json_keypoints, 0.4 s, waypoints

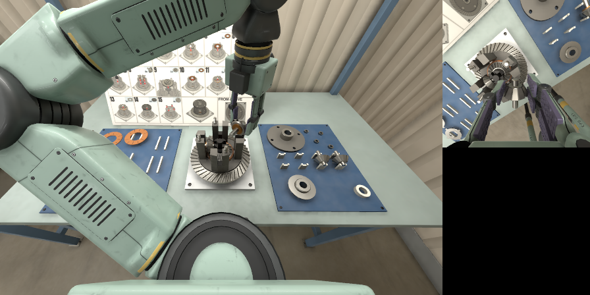R 529 -55 211, 0 0 -100, -61 -79 0, 41. Base. Head 0 50. Camera 233 0 458, 64 0 -77, 0 -100 0
{"arm": {"points": [529.5, -54.7, 330.8, 548.0, -31.0, 210.7, 511.0, -79.3, 210.9]}, "base": [0.0, 0.0, 0.000], "head": [0.001, 0.873]}

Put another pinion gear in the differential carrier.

{"arm": {"points": [529.1, -0.4, 310.8, 530.7, 25.4, 190.9, 528.1, -25.8, 190.8]}, "base": [-0.3, 0.3, 0.000], "head": [-0.004, 0.871]}
